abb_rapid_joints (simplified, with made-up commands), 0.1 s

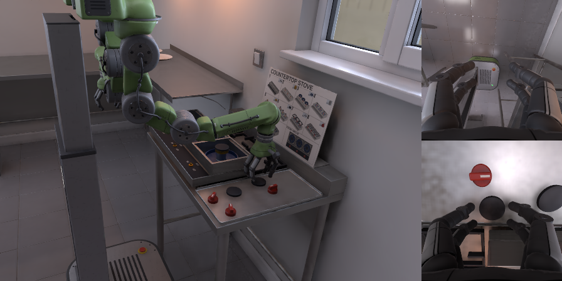R joints 12 -4 51 56 133 130 -61, 514 -289 47, 0 0 -100, -100 -5 0, 59, tips 18 -37 146, 18 37 146, -18 37 146, -18 -37 146. L joints 88 -57 81 89 120 148 -145, 90 453 121, 0 0 -100, 100 6 0, 60, tips 18 38 147, 18 -38 146, -18 -38 146, -18 38 146. Torso joints 754. Base. Camera -189 -1215 728, 41 80 -43, 90 -44 5
T_ROB_R: MoveAbsJ [11.9,-3.6,51.1,55.6,133.1,129.8,-61.5], v10, fine, tool0;
T_ROB_R: g_MoveTo 58.5;
T_ROB_R: Set_thumb [18.2,-37.3,146.4];
T_ROB_R: Set_index [18.4,37.3,146.4];
T_ROB_R: Set_middle [-18.4,37.0,146.4];
T_ROB_R: Set_ring [-18.4,-37.1,146.2];
T_ROB_L: MoveAbsJ [88.0,-56.8,80.7,88.6,120.1,147.8,-144.6], v10, fine, tool0;
T_ROB_L: g_MoveTo 59.6;
T_ROB_L: Set_thumb [18.4,37.8,146.8];
T_ROB_L: Set_index [18.4,-37.8,146.3];
T_ROB_L: Set_middle [-18.4,-37.8,146.3];
T_ROB_L: Set_ring [-18.4,37.8,146.3];
Set_torso [753.7];
Set_base [0.0,0.0,0.0];

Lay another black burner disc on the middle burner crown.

T_ROB_R: MoveAbsJ [12.0,-2.8,47.8,55.9,135.7,125.8,-59.0], v150, fine, tool0;
T_ROB_R: g_MoveTo 58.4;
T_ROB_R: Set_thumb [18.2,-37.4,146.4];
T_ROB_R: Set_index [18.4,37.5,146.4];
T_ROB_R: Set_middle [-18.4,36.6,146.4];
T_ROB_R: Set_ring [-18.4,-37.3,146.3];
T_ROB_L: g_MoveTo 60.0;
T_ROB_L: Set_thumb [18.4,37.6,147.0];
T_ROB_L: Set_index [18.4,-38.5,147.1];
T_ROB_L: Set_middle [-18.4,-38.5,147.1];
T_ROB_L: Set_ring [-18.4,38.5,147.1];
Set_base [0.0,-0.2,0.0];
